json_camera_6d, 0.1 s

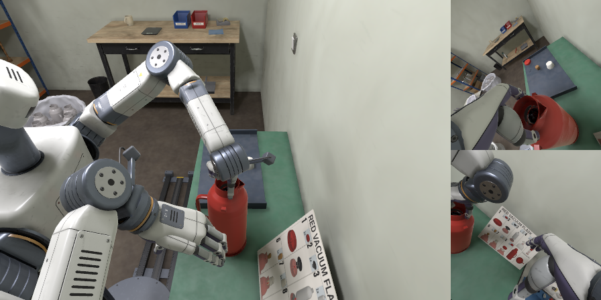R -69 186 496, 2 76 65, 100 -5 3, 96, tips 15 -12 123, 21 106 124, 4 106 125, -13 107 122, -28 104 102. L 6 106 787, 1 76 65, 20 64 -75, 71, tips 15 -6 125, 23 -92 128, 6 -91 125, -10 -43 56, -22 -42 51. Base. Camera 1716, -2 -76 -65
{"right": {"position": [-0.069, 0.186, 0.496], "rotation": [-0.054, -0.652, 0.756, 0.998, -0.047, 0.031], "gripper": 0.096, "thumb": [0.015, -0.012, 0.123], "index": [0.021, 0.106, 0.124], "middle": [0.004, 0.106, 0.125], "ring": [-0.013, 0.107, 0.122], "little": [-0.028, 0.104, 0.102]}, "left": {"position": [0.006, 0.106, 0.787], "rotation": [0.981, -0.136, 0.140, 0.195, 0.636, -0.747], "gripper": 0.071, "thumb": [0.015, -0.006, 0.125], "index": [0.023, -0.092, 0.128], "middle": [0.006, -0.091, 0.125], "ring": [-0.010, -0.043, 0.056], "little": [-0.022, -0.042, 0.051]}, "base": [0.000, 0.000, 0.000]}

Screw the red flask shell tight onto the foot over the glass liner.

{"right": {"position": [-0.069, 0.186, 0.496], "rotation": [-0.055, -0.652, 0.756, 0.998, -0.048, 0.031], "gripper": 0.096, "thumb": [0.015, -0.012, 0.123], "index": [0.021, 0.106, 0.124], "middle": [0.004, 0.106, 0.125], "ring": [-0.013, 0.107, 0.122], "little": [-0.028, 0.104, 0.102]}, "left": {"position": [0.006, 0.105, 0.786], "rotation": [0.981, -0.136, 0.141, 0.195, 0.636, -0.747], "gripper": 0.056, "thumb": [0.016, -0.039, 0.120], "index": [0.022, -0.084, 0.129], "middle": [0.006, -0.068, 0.121], "ring": [-0.010, -0.042, 0.056], "little": [-0.022, -0.042, 0.051]}, "base": [0.000, 0.000, 0.000]}
